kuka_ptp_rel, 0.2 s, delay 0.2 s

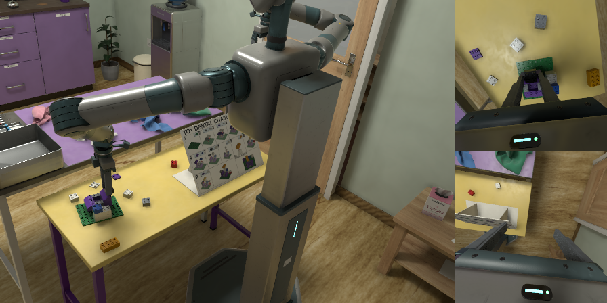R joints 106 76 -89 124 -78 101 -131, 444 -420 466, 0 0 -100, 0 -100 0, 128. L joints 75 69 -117 111 67 -54 -53, 433 440 90, 0 0 -100, -97 25 0, 40. Torso joints 823. Base. Camera -763 1055 1134, 57 -62 -54, -69 -72 9

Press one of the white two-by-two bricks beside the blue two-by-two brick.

L: PTP_REL {A1 1.03, A2 0.83, A3 0.40, A4 1.04, A5 0.71, A6 -1.23, A7 -0.46}
